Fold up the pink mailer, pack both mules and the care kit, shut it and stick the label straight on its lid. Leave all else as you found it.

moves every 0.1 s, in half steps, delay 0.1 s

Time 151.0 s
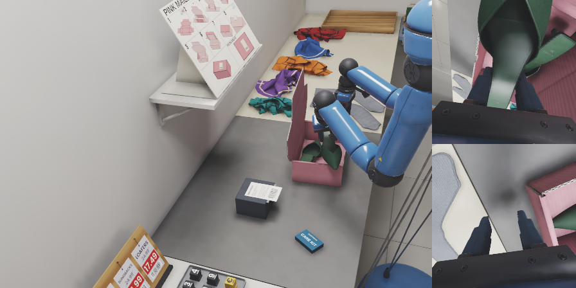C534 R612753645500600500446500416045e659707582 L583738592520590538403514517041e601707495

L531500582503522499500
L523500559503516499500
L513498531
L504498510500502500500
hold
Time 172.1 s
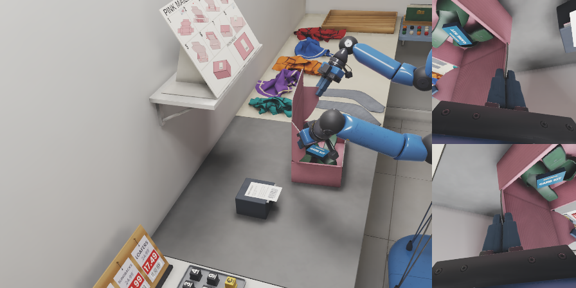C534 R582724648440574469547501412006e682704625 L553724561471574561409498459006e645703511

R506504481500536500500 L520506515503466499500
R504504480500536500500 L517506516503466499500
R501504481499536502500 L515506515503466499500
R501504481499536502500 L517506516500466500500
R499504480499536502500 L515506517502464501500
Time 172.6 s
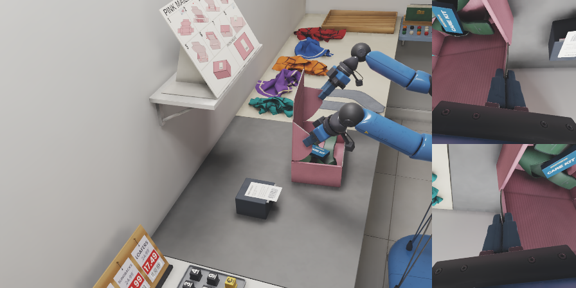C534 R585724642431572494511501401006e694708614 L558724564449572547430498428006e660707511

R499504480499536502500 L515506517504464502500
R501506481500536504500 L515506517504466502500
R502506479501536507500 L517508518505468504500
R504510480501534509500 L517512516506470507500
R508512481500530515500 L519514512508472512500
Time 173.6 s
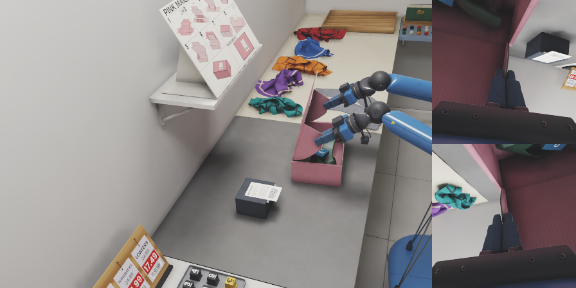C534 R589730632421551535458497409006e716709608 L568729570416550521477502403006e678709504

R520528493511500531500 L520534493510500528500
R518526494511502531500 L518536494510502528500
R515522495509500525500 L515532495508502523500
R510516496506498518500 L510528496506502518500
R507514499505500515500 L508524497505500515500
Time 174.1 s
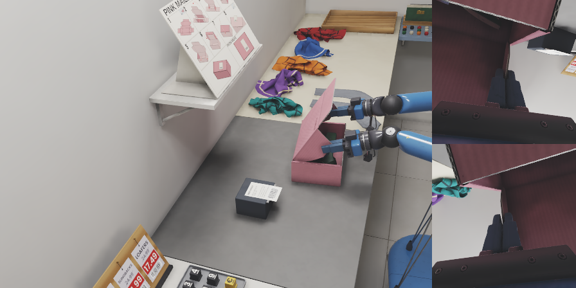C534 R594737631411524538459494409006e725708608 L573736568406524525476505403006e684709498

R507516499507500516500 L507524499504500512500
R507516499507500514500 L507524499504502512500
R505514498505500513500 L505524498504502512500
R504512500505500513500 L506524496502502512500
R504512500505498513500 L505524498502502512524
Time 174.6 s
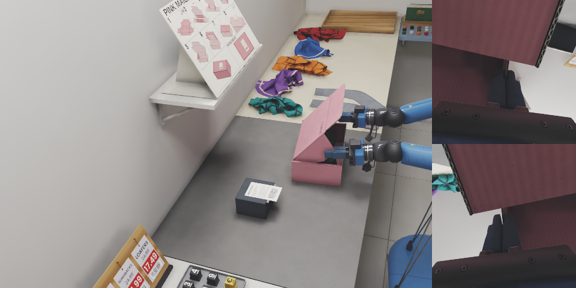C534 R596741630409511539460494408006e725708608 L574740567404510526474506404006e684709498

R504514502505498513500 L503524497502502512500
R504514502507498514500 L503522497502502512500
R503508499 L503516499501502507500
hold
hold
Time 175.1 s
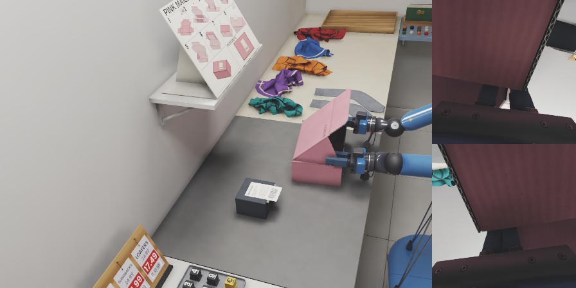C534 R597744630407498538463495407006e722708608 L576744567404498528472505404030e682709500

hold
hold
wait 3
L499500497
hold
hold
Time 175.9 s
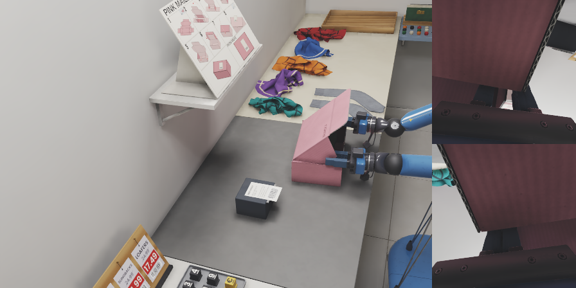C534 R597744630407498538463495407006e722708608 L575744566404499528472505404030e682709500

hold
L534500490
L569498479498500499500
L580478472496502490500
L570450472494504482500
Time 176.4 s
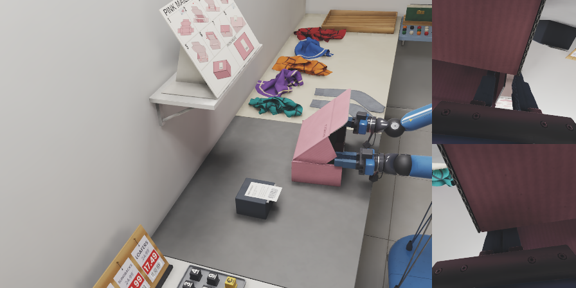C534 R597744630407498538463495407006e722708608 L585744563404500528472504404030e686708494

L544430473494504482500
L516416472495504487470
L491408470497502492500
L475408470
L467410476
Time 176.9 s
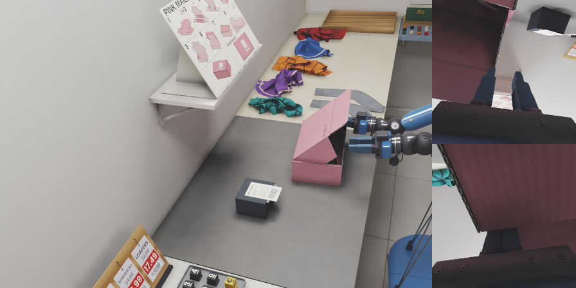C534 R597744630407498538463495407006e722708608 L591722555406514531470504405026e700703479

L462412482501498498500
L465424501499500491500
L473440524494504482500
L481460542490508477500
L488478556490512472500
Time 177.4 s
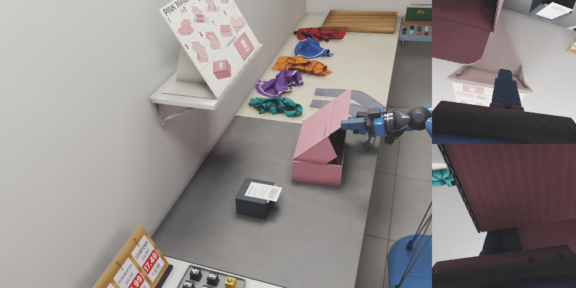C534 R597744630407498538463495407006e722708608 L582701557409526532468505405000e696706489

L494490562489512469500
L498498562487512469500
L504504560487510469500
L508508559488508467500
L511508558485506468500
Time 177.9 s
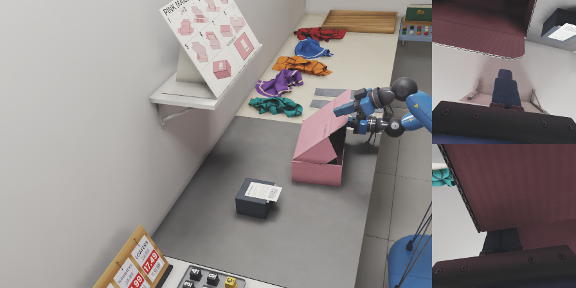C534 R597744630407498538463495407006e722708608 L582701572422552536461504408000e681709502

L512508555483504467500
L513508553483502467500
L514508549482500469500
L516508541482500469500
L517508533482498469500
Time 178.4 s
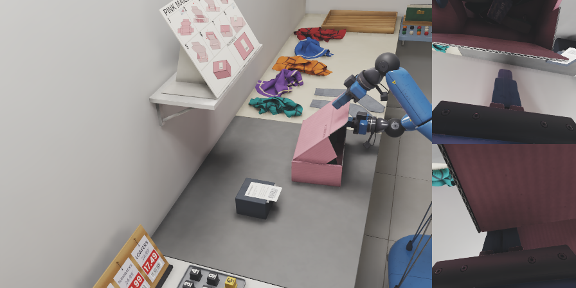C534 R597744630407498538463495407006e722708608 L586703587443577527459502409000e663707521

L514508523485498474500
L510506513489500480500
L507504505495500487500
L502500501498500495500
L501500498
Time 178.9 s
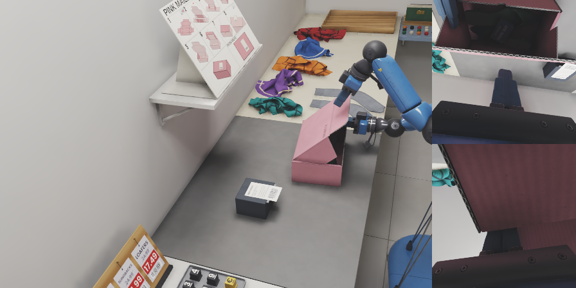C534 R597744630407498537463495407006e722708608 L589704592458589518460500408000e654702533

hold
hold
L508508497
L519520491
L527530487503498508500
L529536488509498519500
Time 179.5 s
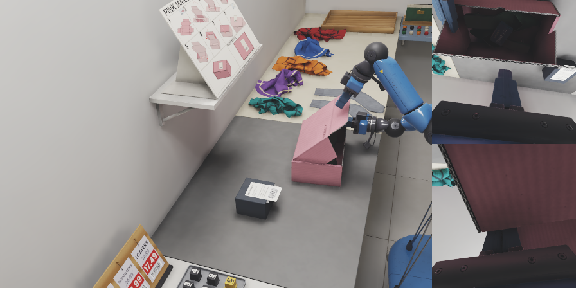C534 R597744630407498538463495407006e722708608 L592707590458589518460500408000e658704529

L526540489513500527500
L521542491513500531500
L513544495513500531500
R499496502500500500500 L506548496511500531500
L498548499511500531500
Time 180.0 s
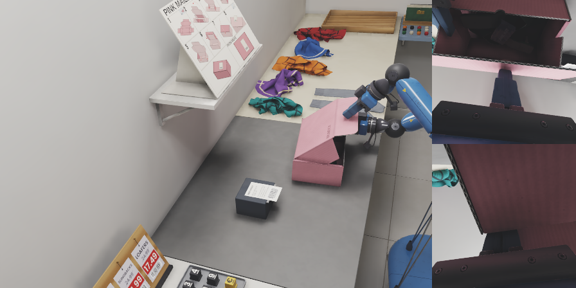C534 R597745630407499537463495407006e722708608 L597716589438573527461500408000e672709513

L490548503513502531500
L484544502514502529500
R497496501 L479542504512500529500
L488526504
L507502499496500494500
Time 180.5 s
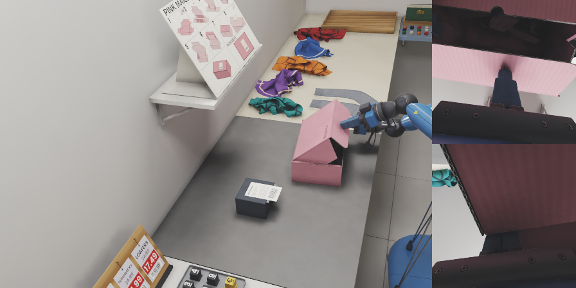C534 R597745630407498537463495407006e722708608 L593726589419548534461500408000e680709500

L515484495491500479500
L515478495489500474500
L510482497491500479500
L504490500
L500498500499500497500
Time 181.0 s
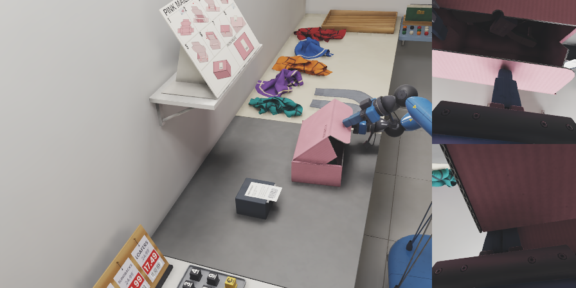C534 R597744630407499537463495407006e722708608 L596723589427560531461500408000e678709503

hold
R501500498500500500524
hold
hold
hold
hold
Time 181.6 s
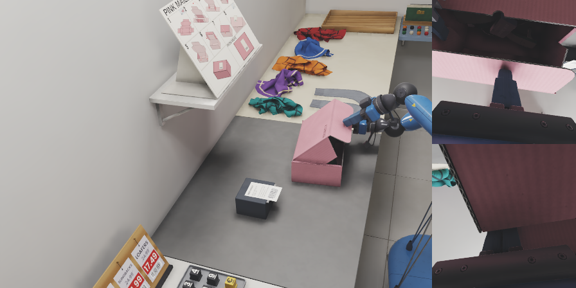C534 R597744630407499537463495407006e722708608 L596723588427561531461500408000e678709504

hold
hold
R522500494
R554502479
R562496476495506507500
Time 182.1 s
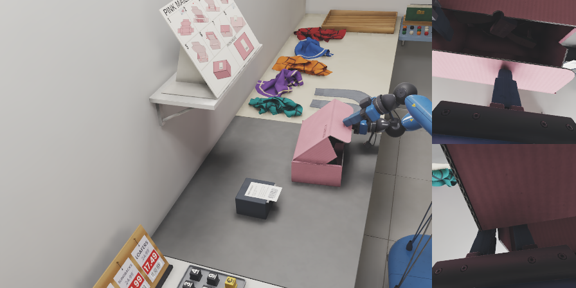C534 R598744629407499537463495407030e724708608 L596723588427561531461500408000e678709504

R549486486487514516500
R535484493480518522500
R533492494476520521500
R533496494475522518500
R532496496474522515500
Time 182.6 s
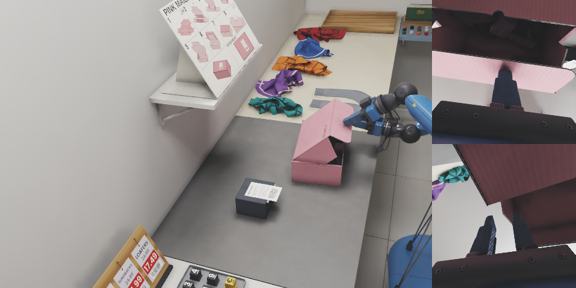C534 R612742625413492549454477414030e730707613 L596723588427561531461500408000e678709504

R531496498474522515500
R531496498474522515500
R529496499476522516500
R528496501476522516500
R526496504476522516500
